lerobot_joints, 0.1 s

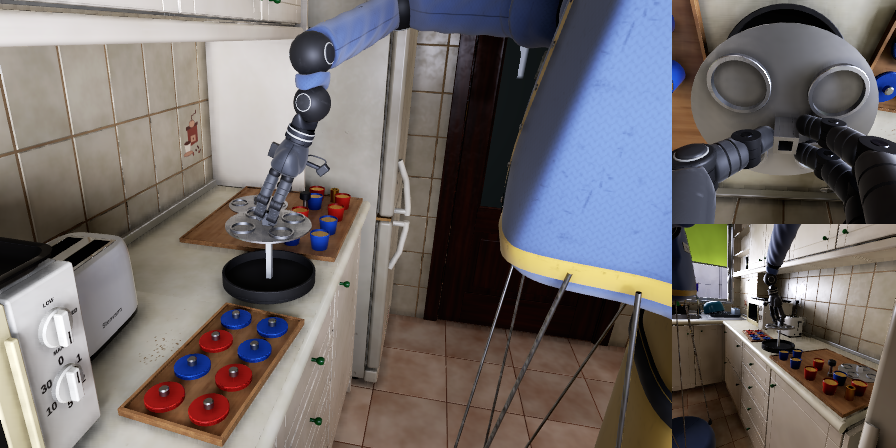R joints 95 38 -109 126 -68 -25 71, 672 -115 1076, 33 9 -94, -22 97 2, 18, tips 0 -20 176, 15 21 178, -15 21 178. Torso joints 902. Base. Camera 156 759 1462, 35 -86 -38, -92 -39 4
{"j1.pos": 94.8, "j2.pos": 38.3, "j3.pos": -108.8, "j4.pos": 125.5, "j5.pos": -67.7, "j6.pos": -25.1, "j7.pos": 71.1, "grip.pos": 12, "thumb_x.pos": 0.0, "thumb_y.pos": -19.6, "thumb_z.pos": 176.0, "index_x.pos": 15.2, "index_y.pos": 20.6, "index_z.pos": 177.5, "middle_x.pos": -15.2, "middle_y.pos": 20.9, "middle_z.pos": 177.9, "t1.pos": 902.2, "forward.pos": 0.0, "left.pos": 0.0, "turn_left.pos": 0.0}

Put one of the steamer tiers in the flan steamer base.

{"j1.pos": 93.8, "j2.pos": 38.6, "j3.pos": -108.9, "j4.pos": 125.0, "j5.pos": -66.8, "j6.pos": -25.6, "j7.pos": 69.8, "grip.pos": 2, "thumb_x.pos": 0.0, "thumb_y.pos": -9.2, "thumb_z.pos": 172.0, "index_x.pos": 15.2, "index_y.pos": 12.8, "index_z.pos": 175.1, "middle_x.pos": -15.2, "middle_y.pos": 12.7, "middle_z.pos": 175.3, "t1.pos": 902.4, "forward.pos": 0.0, "left.pos": 0.1, "turn_left.pos": 0.0}
